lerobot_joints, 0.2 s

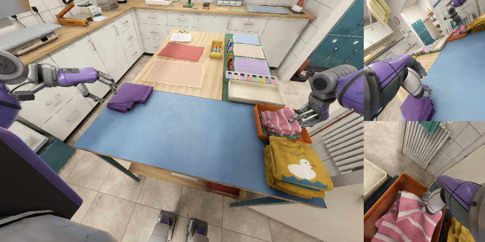R joints 105 49 -109 66 77 -77 111, 549 -412 63, 0 28 -96, 0 -96 -28, 0, tips 14 33 124, 20 48 125, 3 48 125, -13 49 122. L joints 0 62 33 111 101 -66 -39, 405 364 192, 23 -21 -95, -71 64 -31, 40, tips 15 -19 124, 21 -74 125, 4 -74 125, -13 -75 122. Torso joints 496. Base. Camera 121 16 500, 58 13 -80, 21 -98 0
{"right_j1.pos": 105.2, "right_j2.pos": 49.1, "right_j3.pos": -109.3, "right_j4.pos": 65.7, "right_j5.pos": 77.1, "right_j6.pos": -77.4, "right_j7.pos": 111.4, "right_grip.pos": 0, "right_thumb_x.pos": 14.1, "right_thumb_y.pos": 33.5, "right_thumb_z.pos": 124.4, "right_index_x.pos": 20.5, "right_index_y.pos": 48.1, "right_index_z.pos": 124.9, "right_middle_x.pos": 3.4, "right_middle_y.pos": 47.7, "right_middle_z.pos": 125.0, "right_ring_x.pos": -12.9, "right_ring_y.pos": 49.2, "right_ring_z.pos": 121.9, "left_j1.pos": -0.1, "left_j2.pos": 61.7, "left_j3.pos": 33.0, "left_j4.pos": 110.6, "left_j5.pos": 101.2, "left_j6.pos": -66.5, "left_j7.pos": -38.6, "left_grip.pos": 42, "left_thumb_x.pos": 15.3, "left_thumb_y.pos": -19.2, "left_thumb_z.pos": 123.9, "left_index_x.pos": 20.8, "left_index_y.pos": -74.4, "left_index_z.pos": 125.1, "left_middle_x.pos": 4.4, "left_middle_y.pos": -74.3, "left_middle_z.pos": 125.3, "left_ring_x.pos": -12.6, "left_ring_y.pos": -74.6, "left_ring_z.pos": 121.7, "t1.pos": 495.9, "forward.pos": 0.0, "left.pos": 0.0, "turn_left.pos": 0.0}

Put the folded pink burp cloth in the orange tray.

{"right_j1.pos": 105.6, "right_j2.pos": 48.0, "right_j3.pos": -110.7, "right_j4.pos": 66.8, "right_j5.pos": 73.9, "right_j6.pos": -79.0, "right_j7.pos": 114.2, "right_grip.pos": 17, "right_thumb_x.pos": 15.1, "right_thumb_y.pos": 28.5, "right_thumb_z.pos": 124.4, "right_index_x.pos": 21.5, "right_index_y.pos": 65.2, "right_index_z.pos": 125.9, "right_middle_x.pos": 3.4, "right_middle_y.pos": 62.7, "right_middle_z.pos": 125.0, "right_ring_x.pos": -12.9, "right_ring_y.pos": 62.2, "right_ring_z.pos": 121.9, "left_j1.pos": -0.1, "left_j2.pos": 61.8, "left_j3.pos": 33.0, "left_j4.pos": 110.6, "left_j5.pos": 101.3, "left_j6.pos": -66.5, "left_j7.pos": -38.6, "left_grip.pos": 42, "left_thumb_x.pos": 15.4, "left_thumb_y.pos": -19.1, "left_thumb_z.pos": 123.9, "left_index_x.pos": 20.7, "left_index_y.pos": -74.4, "left_index_z.pos": 125.0, "left_middle_x.pos": 4.4, "left_middle_y.pos": -74.4, "left_middle_z.pos": 125.3, "left_ring_x.pos": -12.6, "left_ring_y.pos": -74.7, "left_ring_z.pos": 121.7, "t1.pos": 495.9, "forward.pos": 0.0, "left.pos": 0.1, "turn_left.pos": 0.0}
